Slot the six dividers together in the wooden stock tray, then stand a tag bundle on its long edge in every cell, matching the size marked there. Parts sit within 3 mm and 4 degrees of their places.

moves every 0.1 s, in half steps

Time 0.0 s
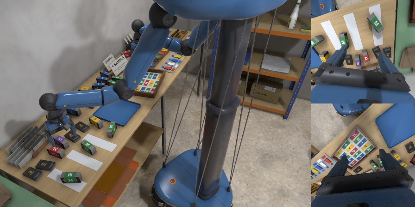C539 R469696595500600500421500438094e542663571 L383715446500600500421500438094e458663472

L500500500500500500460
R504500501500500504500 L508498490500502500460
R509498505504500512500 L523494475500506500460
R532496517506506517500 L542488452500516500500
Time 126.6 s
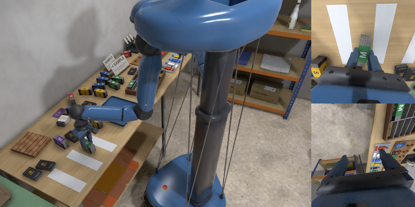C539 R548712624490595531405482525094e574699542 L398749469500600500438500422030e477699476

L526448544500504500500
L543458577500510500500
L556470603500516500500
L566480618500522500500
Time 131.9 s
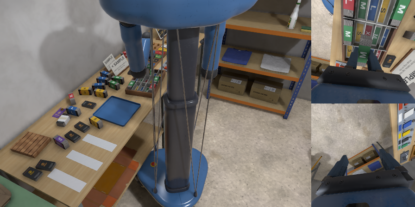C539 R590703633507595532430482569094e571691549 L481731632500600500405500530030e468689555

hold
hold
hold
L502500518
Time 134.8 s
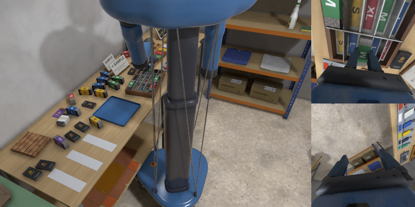C539 R590703634507595531430482569094e571691549 L482750650500600500404500529030e470683572

L500506500
hold
hold
L501500498500500500516
hold
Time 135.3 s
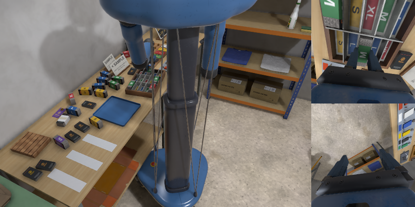C539 R590703634507595531430482569094e571691549 L482751650500600500404500529030e470683572

hold
L500500500
hold
hold
L500488500
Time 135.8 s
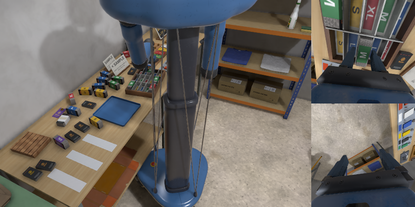C539 R590703634507595531430482569094e571691549 L482751650500600500404500529046e470683572

L500468500
L486456492
L465452480500498500500
L436460465500494500500
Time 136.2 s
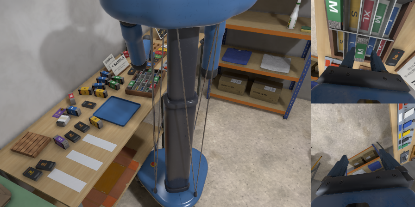C539 R590703634507595531430482569094e571691549 L480744649500600500404500529046e468685569

L406476450500490500500
L384490440498486499500
L377496435498482499500
L375500434499480502500
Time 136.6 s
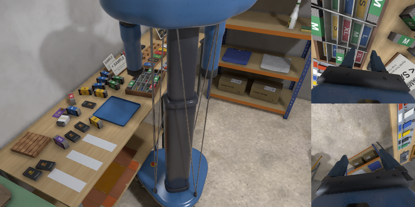C539 R590703634507595531430482569094e571691549 L455739636501600500402501518046e462688557

L377502435499480502500
L377502435499478502500
L375500434499476502500
L373500434499476502500
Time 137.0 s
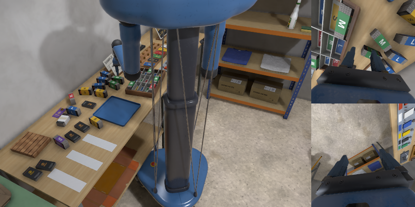C539 R590703634507595531430482569094e571691549 L428739622500600500400500502046e459690549

L373502436499476502500
L375502436499474502500
L375500434499474502500
L373500434499476502500
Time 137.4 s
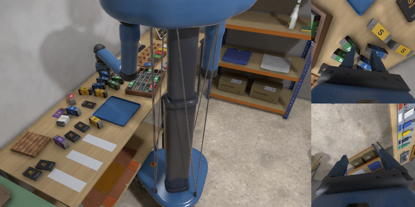C539 R590703634507595531430482569094e571691549 L403739610500600501401501485046e453689549

L373500436499478502500
L373500436497480501500
L373500436497480501500
L378502438499484502500
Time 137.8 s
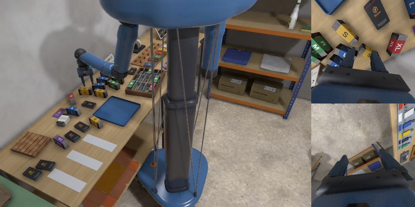C539 R590703634507595531430482569094e571691549 L372739594501600500406501467046e440686552

L388502441499488502500
L402508449499490502500
L418518457499494502500
L441528471
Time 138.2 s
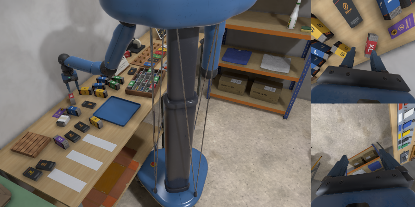C539 R590703634507595531430482569094e571691549 L351741583500600500408500460046e425680553

L465532484
L485528494
L494518498
L500512500
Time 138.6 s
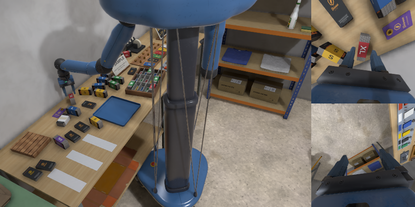C539 R590703634507595531430482569094e571691549 L346747580500600500408500460046e420677553

hold
L500500500
hold
hold
L500506500500498500500
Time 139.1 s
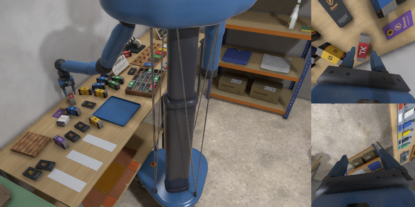C539 R590703634507595531430482569094e571691549 L346748580500600500408500460046e420677553

L502514501
L502520501
L500522500
L500518500
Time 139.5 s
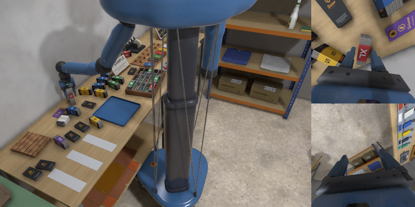C539 R590703634507595531430482569094e571691549 L346753581500600500408500460046e419677553

L500510500
L500504500
hold
hold
L500500500500498500476
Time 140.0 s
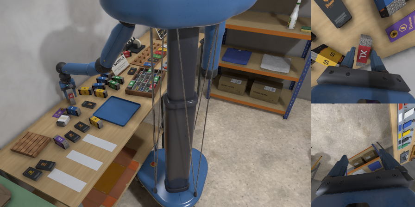C539 R590703634507595531430482569094e571691549 L346754581500600500408500460046e419677553

hold
hold
L500498500
hold
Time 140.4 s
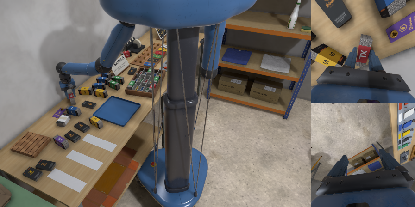C539 R590703634507595531430482569094e571691549 L346754581500600500409500459037e419677553

hold
hold
hold
L500480500
L504458500
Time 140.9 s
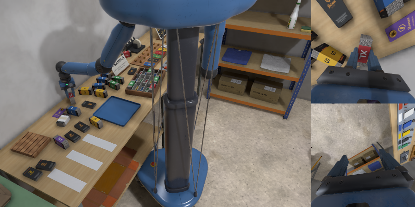C539 R590703634507595531430482569094e571691549 L346751581500600500409500459030e419677553

L521446502500502500500
L548446504500504500500
L583452508500508500500
L613462514501512498500
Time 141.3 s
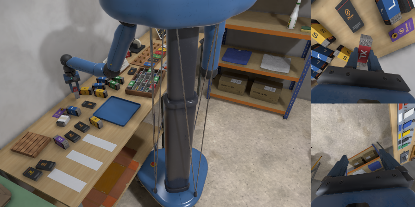C539 R590703634507595531430482569094e571691549 L360740582499600500407499463030e431683551

L630474518501516498500
L637484523500520500500
L639488528500524500500
L640490533499526497500
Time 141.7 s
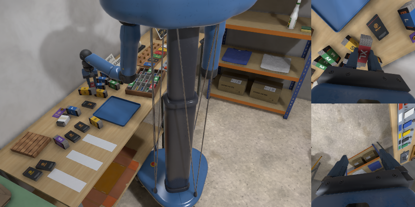C539 R590703634507595531430482569094e571691549 L389736587499600500402499478030e453690544

L638490536499528497500
L637490540501528498500
L635490546501528498500
L634490552501528498500
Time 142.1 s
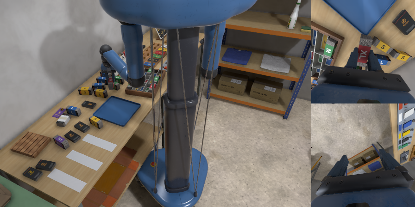C539 R590703634507595531430482569094e571691549 L416734595499600500400499497030e466691535

L631490555501528498500
L629490561501526498500
L627490564501524498500
L626490568501522498500
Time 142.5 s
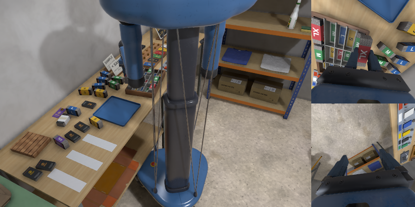C539 R590703634507595531430482569094e571691549 L448731609498600500402499519030e465691533

L617492569501520496500
L605494567501516496500
L589504558501510498500
L573514550500506500500
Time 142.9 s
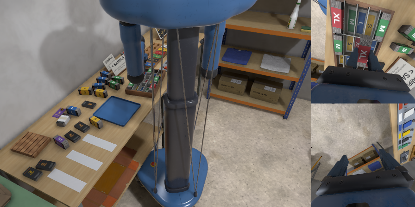C539 R590703634507595531430482569094e571691549 L469731622499600500404499528030e465690543

L551524535
L530530522501500498500
L513526511
L503516503
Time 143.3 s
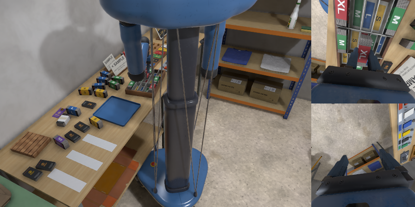C539 R590703634507595531430482569094e571691549 L475736626500600500404500529030e466690548

hold
hold
hold
L500508500
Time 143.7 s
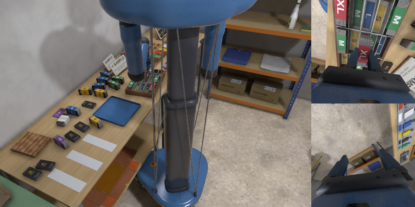C539 R590703634507595531430482569094e571691549 L475737626500600500404500529030e466690548

L500520500
L500532500
L500540500
L500542500
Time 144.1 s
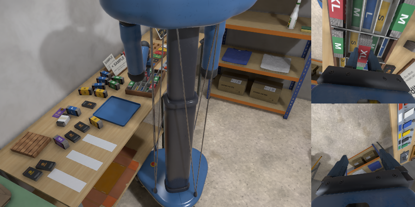C539 R590703634507595531430482569094e571691549 L475745626500600500404500529030e466690547

L500538500
L501526498
L501516498
hold
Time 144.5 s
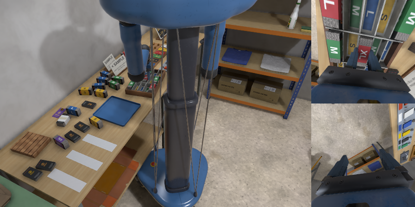C539 R590703634507595531430482569094e571691549 L475751626500600500404500529030e466690547

hold
L500500500498500499516
hold
L500502500500500500500
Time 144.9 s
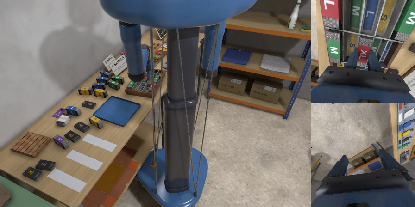C539 R590703634507595531430482569094e571691549 L475751626500600499404500529039e466690547

hold
hold
L500498500
L500494500
L500480500
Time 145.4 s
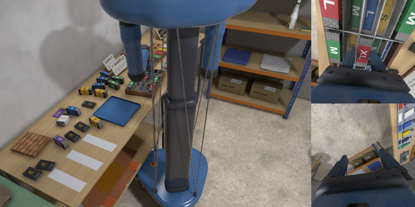C539 R590703634507595531430482569094e571691549 L475751626500600500404500529046e466690547

L496464500
L476454495500494500500
L452452492500484500500
L417466487500462500500
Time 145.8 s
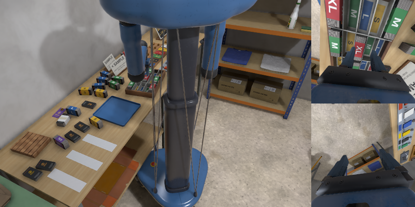C539 R590703634507595531430482569094e571691549 L469741626500600500403500523046e465690546

L391482481500440500500
L385494481500426500500
L389498483499418502500
L393500482499414502500
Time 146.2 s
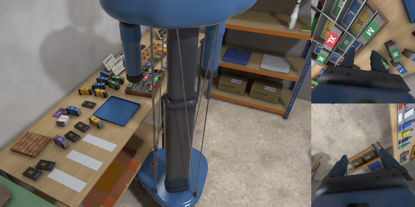C539 R590703634507595531430482569094e571691549 L445739622500600500404500471046e463690545

L399500484500414500500
L401500485500414500500
L399502484499414502500
L392500484499414502500
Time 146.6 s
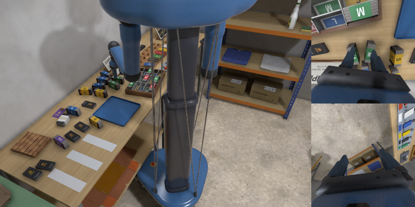C539 R590703634507595531430482569094e571691549 L426739619501600500436501423046e459690548

L389500483499418502500
L389502483499428502500
L392506484500440500500
L409514486500462500500
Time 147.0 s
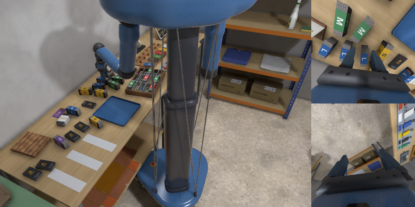C539 R590703634507595531430482569094e571691549 L401739615500600500489500401046e449688554

L427524489499482502500
L453530493
L475532497
L490524498
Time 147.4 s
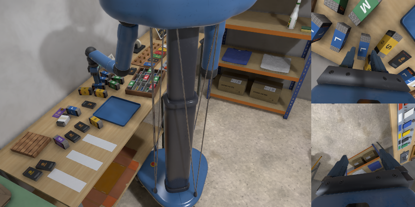C539 R590703634507595531430482569094e571691549 L387746613500600500502500400046e444686557

L498514499
L500506500
hold
hold
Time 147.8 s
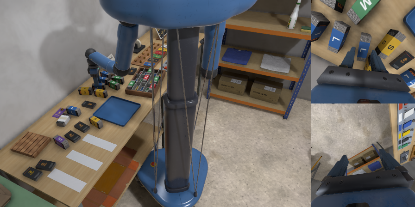C539 R590703634507595531430482569094e571691549 L387748613500600500502500400046e443686557

L502506501
L504514500
L504520500500502500500
L503522499
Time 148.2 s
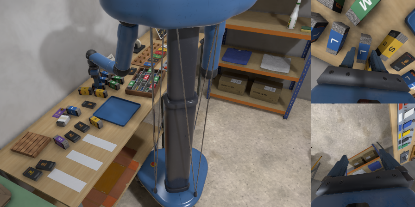C539 R590703634507595531430482569094e571691549 L387751613500600500501500400046e444686557

L500518500
L500512500
hold
hold
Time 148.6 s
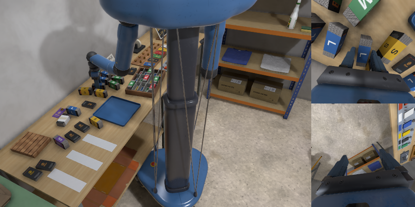C539 R590703634507595531430482569094e571691549 L387754613500600500501500400046e443686557

L500500500500500500476
hold
hold
hold
hold
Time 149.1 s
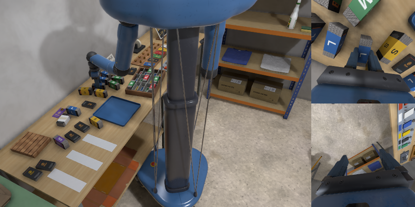C539 R590703634507595531430482569094e571691549 L387754613500600500501500400030e443686557

hold
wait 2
L500480500500500500490
L500458500
L504442500
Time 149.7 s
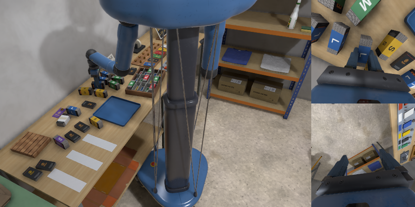C539 R590703634507595531430482569094e571691549 L387748613500600500501500400030e444686557

L514434503500504500500
L544444513500522500500
L574460520500542500500
L589476524500564500500
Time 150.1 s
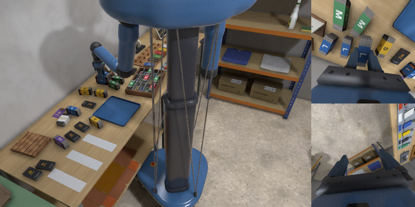C539 R590703634507595531430482569094e571691549 L399737616499600500478500402030e448687555

L591484525500580500500
L588488523498584499500
L581488523499586497500
L577488521501586498500
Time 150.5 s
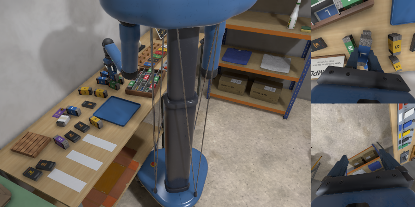C539 R590703634507595531430482569094e571691549 L418734622500600500423500436030e455689553

L576488521500586500500
L579488522500586500500
L583488524501584498500
L586488523501578498500
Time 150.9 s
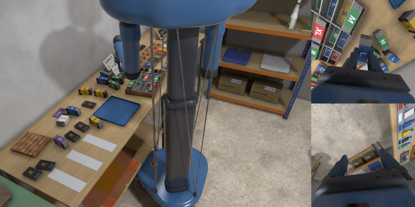C539 R590703634507595531430482569094e571691549 L436732626500600500400500496030e459689552

L588490523500570500500
L583498524500550500500
L572510519500530500500
L551522513
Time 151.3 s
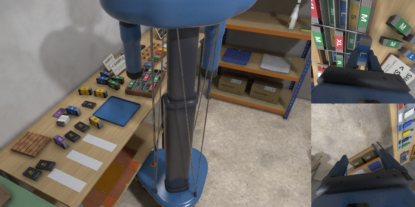C539 R590703634507595531430482569094e571691549 L452732630499600500404499528030e462689553

L531526510501502498500
L513522505
L502514501
L499506497500500500500
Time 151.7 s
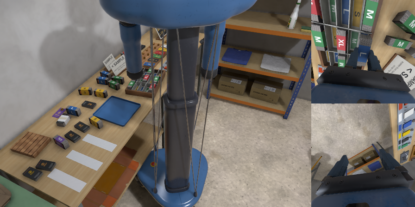C539 R590703634507595531430482569094e571691549 L456737632500600500404500529030e463689553

hold
hold
hold
L502508501
L502518501
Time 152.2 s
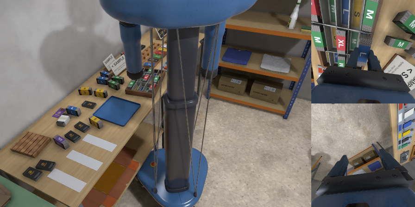C539 R590703634507595531430482569094e571691549 L456738631500600500404500529030e463689552

L500528500
L500538500
L500540500
L500536500
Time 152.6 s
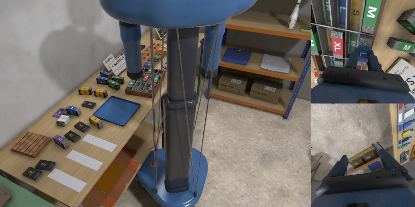C539 R590703634507595531430482569094e571691549 L456746632500600500404500529030e463689552

L500524500
L500514500
L500506500
hold
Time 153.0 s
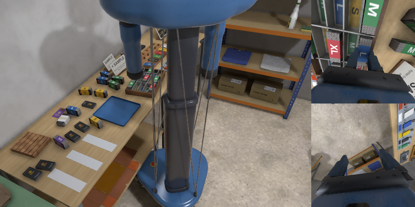C539 R590703634507595531430482569094e571691549 L456750632500600500404500529030e463689552

hold
L501502498498500499516
hold
hold
L500500500
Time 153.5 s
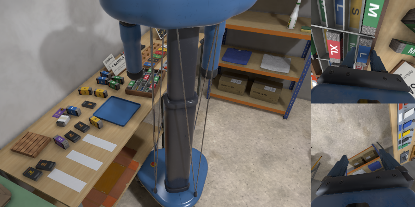C539 R590703634507595531430482569094e571691549 L456750632500600500404500529046e463689552

hold
hold
L500488500
L500470500
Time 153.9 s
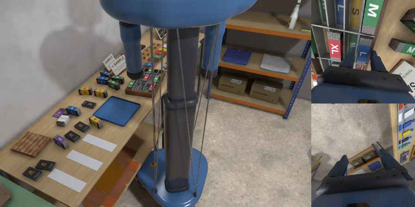C539 R590703634507595531430482569094e571691549 L456749632500600500404500529046e463689552

L488456493
L469452480
L442460462500500500540
L414476445500502500540
